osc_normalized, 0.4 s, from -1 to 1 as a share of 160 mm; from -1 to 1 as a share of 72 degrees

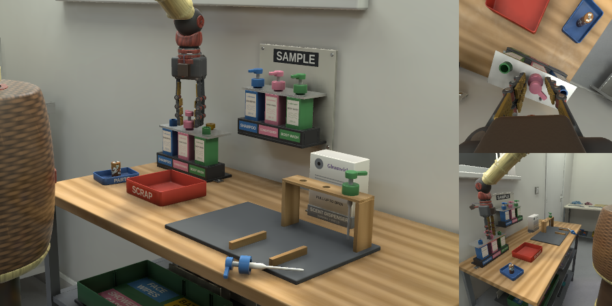R 687 412 161, 0 0 -100, -68 74 0, 45. Base. Camera -69 -1326 517, 44 87 -23, 89 -45 1

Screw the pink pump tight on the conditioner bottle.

[0.002, -0.004, 0.060, 0.000, 0.000, 0.000, 0.32, 0.000, 0.000, 0.000]
